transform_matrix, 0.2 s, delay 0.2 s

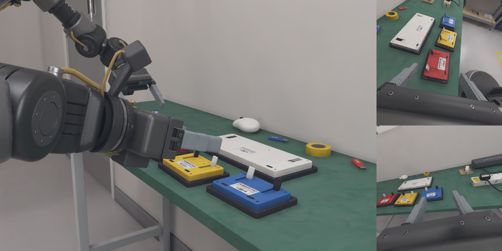R 579 146 176, 58 76 -30, 80 -61 -1, 63. L 333 655 115, 59 -50 -63, -65 -76 0, 102. Camera 685 -364 323, -21 95 -24, 98 22 0
right matrix: 0.189 0.796 0.575 0.579 0.236 -0.605 0.760 0.146 0.953 -0.008 -0.303 0.176; gripper: 0.063
left matrix: 0.480 -0.651 0.588 0.333 -0.412 -0.759 -0.504 0.655 0.775 0.000 -0.632 0.115; gripper: 0.102

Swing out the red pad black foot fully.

right matrix: 0.190 0.796 0.575 0.580 0.237 -0.606 0.760 0.147 0.953 -0.008 -0.303 0.176
left matrix: 0.478 -0.653 0.588 0.327 -0.412 -0.758 -0.506 0.661 0.776 -0.001 -0.631 0.129
